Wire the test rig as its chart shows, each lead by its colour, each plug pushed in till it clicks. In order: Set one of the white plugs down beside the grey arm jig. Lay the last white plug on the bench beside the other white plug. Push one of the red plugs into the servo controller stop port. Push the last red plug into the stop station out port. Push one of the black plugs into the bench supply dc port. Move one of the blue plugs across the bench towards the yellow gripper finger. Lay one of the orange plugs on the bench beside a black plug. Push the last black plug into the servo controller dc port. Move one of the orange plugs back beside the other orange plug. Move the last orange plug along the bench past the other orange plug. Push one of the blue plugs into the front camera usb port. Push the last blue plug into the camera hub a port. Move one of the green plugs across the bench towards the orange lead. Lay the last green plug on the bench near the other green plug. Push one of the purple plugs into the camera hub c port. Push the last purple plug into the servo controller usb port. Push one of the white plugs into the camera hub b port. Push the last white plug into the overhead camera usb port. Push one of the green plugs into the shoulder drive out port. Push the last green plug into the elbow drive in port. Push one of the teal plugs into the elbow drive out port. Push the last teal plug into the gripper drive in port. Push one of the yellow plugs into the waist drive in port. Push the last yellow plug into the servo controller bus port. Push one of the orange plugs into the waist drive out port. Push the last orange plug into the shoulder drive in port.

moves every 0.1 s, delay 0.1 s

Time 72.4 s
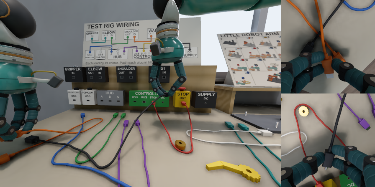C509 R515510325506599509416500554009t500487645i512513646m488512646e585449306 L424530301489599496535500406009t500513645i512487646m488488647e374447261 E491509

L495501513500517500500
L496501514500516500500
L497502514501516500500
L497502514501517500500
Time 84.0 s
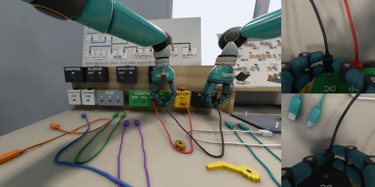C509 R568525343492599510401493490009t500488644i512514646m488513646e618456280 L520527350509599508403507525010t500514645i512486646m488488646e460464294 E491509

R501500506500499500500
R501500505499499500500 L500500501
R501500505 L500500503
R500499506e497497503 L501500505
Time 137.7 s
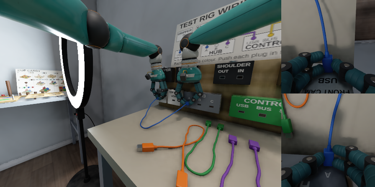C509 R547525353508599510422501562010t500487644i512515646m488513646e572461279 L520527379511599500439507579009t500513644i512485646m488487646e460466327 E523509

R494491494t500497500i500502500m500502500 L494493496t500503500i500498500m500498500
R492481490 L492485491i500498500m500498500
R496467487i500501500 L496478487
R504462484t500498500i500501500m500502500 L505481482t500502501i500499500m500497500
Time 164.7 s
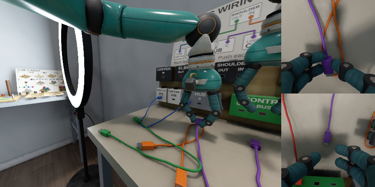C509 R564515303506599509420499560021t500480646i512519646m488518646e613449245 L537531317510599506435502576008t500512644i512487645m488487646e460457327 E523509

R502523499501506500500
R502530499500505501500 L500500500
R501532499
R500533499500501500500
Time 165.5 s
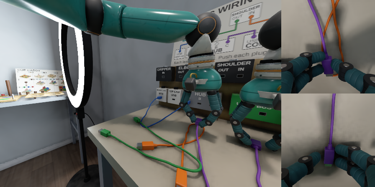C509 R565537302506599509425499566021t500480646i512519646m488518646e614460248 L537531317510599506435502576008t500512644i512487645m488487646e460457326 E523509

hold
hold
R500501499t500501500
Rt500505500i500497501m500496501
Ri500496500m500496500
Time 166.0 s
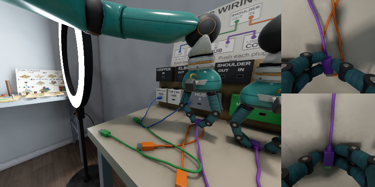C509 R565538302506599509425498566021t500480646i512518646m488518646e614460248 L537532317510599506435502576008t500512644i512487645m488487646e460457326 E523509

Rt500506500m500495500
Rt500506500i500495500m500494500
Rt500501500i500495500
Rt500510495i500492497m500492496
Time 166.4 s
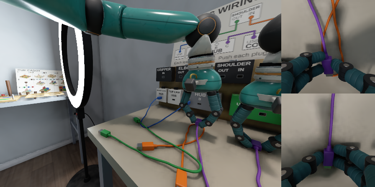C509 R565538302506599509425498566013t500485646i512516647m488514647e614460248 L537532317510599506435502576008t500512644i512487645m488487646e460457326 E523509

Rt500521489i500484493m500484492
Rt500527485i500481491m500481490
R501500500t500527485i500480491m500480490
R500492500t500527485i500480491m500479490 L500499500
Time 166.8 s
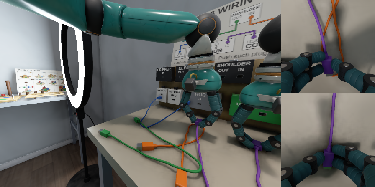C509 R565538302506599509425498566009t500487645i512514646m488513646e614460248 L537532317510599506435502576008t500512644i512487645m488487646e460457326 E523509

R500482500t500524487i500481492m500481491 L501497501
R503471502501499500500t500518491i500486494m500485493 L506493506499501500500
R506466504501498501500 L513491513499502499500
R509476505501496501500 L523491520499503499500
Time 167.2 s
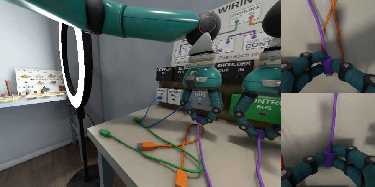C509 R566528303505599510424498565009t500487645i512514646m488513646e614457246 L539529319510599505436503576008t500512644i512487645m488487646e460457326 E523509

R511490507501495501500 L529492525499503498500
R512498509501494502500 L532493528499504498500
R511500509502495502500 L531495526499504498500t500480490i500515494m500516493
R508501507501496501500 L525497519499503498500
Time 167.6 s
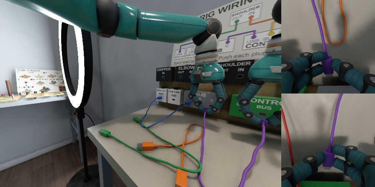C509 R570524306502599512419495559009t500487645i512514646m488513646e616454243 L552526330512599502440506580008t500512644i512487645m488487646e469459324 E523509

R505500505501497501500 L517499513t500478489i500517493m500519492
R502500503 L508500507500501499500i500516493m500518492
Lt500482491i500514494m500515493
hold
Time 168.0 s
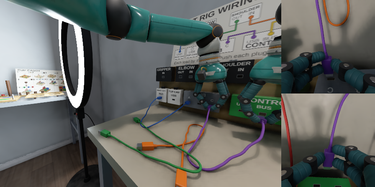C509 R572524308500599513417493556009t500487645i512514646m488513646e617455242 L558526335514599500442508581008t500512644i512487646m488487646e477462321 E523509

L500500500
L501500501
L501500502500501501500
L502500503
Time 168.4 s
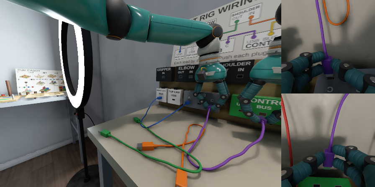C509 R572524308501599513417493556009t500487645i512514646m488513646e617455242 L558526335514599501442508581008t500512644i512487646m488487646e477462321 E523509

L503500504500501501500
L503500504
L504500504
L504500504
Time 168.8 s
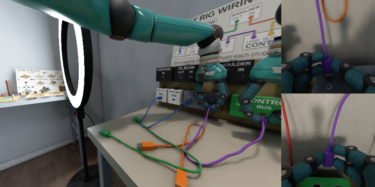C509 R572524308501599513417493556009t500487645i512514646m488513646e617455242 L560526336512599500443507582008t500512644i512487646m488487646e479463319 E523509

L504500505t500479489i500516493m500518492
L505500506t500477487i500518492m500520491
L506500506t500474486i500520491m500522490
L506499507
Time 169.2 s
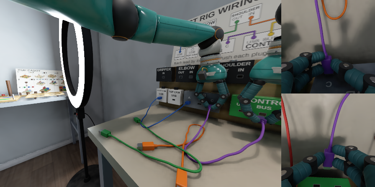C509 R572524308501599514417493556009t500487645i512514646m488513646e617455242 L561526338512599500443507582008t500512644i512487646m488487646e482464318 E523509

L507499509
L507500508
L508499508
L510500510
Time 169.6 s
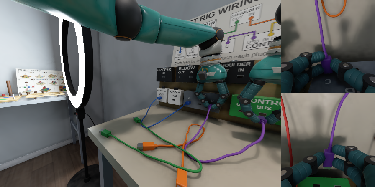C509 R572524308501599514417493556009t500487645i512514646m488513646e617455242 L562526339511599499444507582007t500511644i512487646m488487646e484464317 E523509

L502502502500500500500
L501501501501499499500
L502501502501499499500
hold
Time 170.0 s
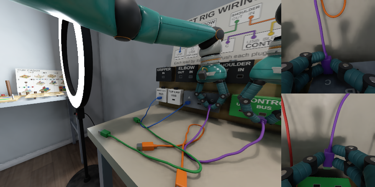C509 R572524308501599513417493556009t500487645i512514646m488513646e617455242 L561526338510599499444507582007t500511644i512487646m488486646e483464317 E523509

L503500502
hold
hold
L502499502501499499500t500479488i500517492m500519491
L502499501t500492496i500507497m500508496
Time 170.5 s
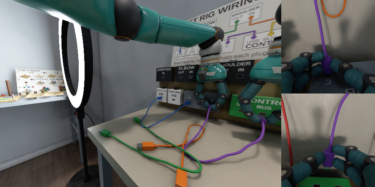C509 R572524308501599513417493556009t500487645i512514646m488513646e617455242 L561526338511599499444507582007t500511644i512487646m488486647e483464317 E523509

L498494497t500505500i500497500m500498499
L493486492t500508501i500494501m500495500
R501500510 L484480492t500508501i500493501m500495500
R502501524 L476479496t500506501i500495501
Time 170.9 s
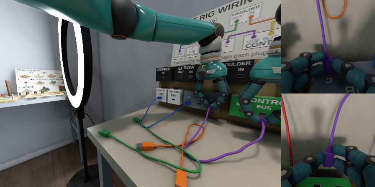C509 R572524308500599513417493556009t500487645i512514646m488513646e617455241 L560523337512599500443506582013t500515644i512486646m488485646e480462319 E523509

R503502529 L476489501t500502501i500498501
R503502526 L481504503
R502501516 L488509502t500499500
Li500501500
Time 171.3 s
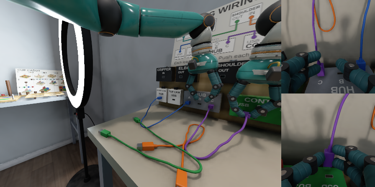C509 R574525319500599513417493556009t500487645i512514646m488513646e613458249 L550519336512599501443506582022t500521646i512481647m488481646e469459323 E523509

hold
hold
hold
R502500502
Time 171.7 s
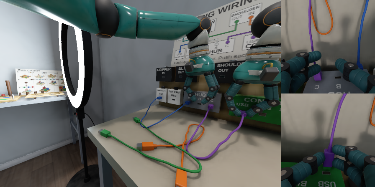C509 R574525320500599513417493556009t500487645i512514646m488513646e612458250 L549520337512599500443506582021t500520645i512481647m488481646e468460324 E523509

R503499503498499500500
R503499503
R503499504
R504500504
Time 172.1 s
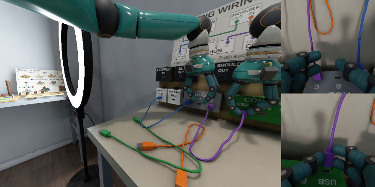C509 R575524321500599512417494555009t500487645i512514646m488513646e612458250 L549520336512599500443507582021t500520645i512481647m488481646e468460324 E523509

R504500504
R504500505t500520490i500486494m500484493
R506500505t500522488i500483493m500482492
R507500506t500525486i500481491m500480490
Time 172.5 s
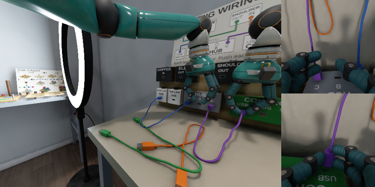C509 R576524323500599511417494555009t500488645i512514646m488513646e611459251 L549520337512599500443506582021t500520645i512481647m488481646e468460324 E523509

R507500506t500526485i500479491m500478490
R508500507501500499500
R510500508
R509500508
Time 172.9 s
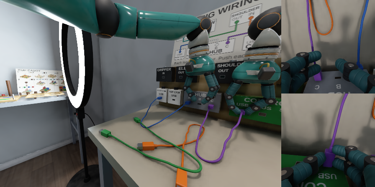C509 R577524324500599511417494555008t500488644i512514646m488513646e611459252 L549520336512599500443506582021t500520645i512481647m488481646e469460324 E523509

R510499509
R511500511
R501502502500500500500
R501501501500501500500
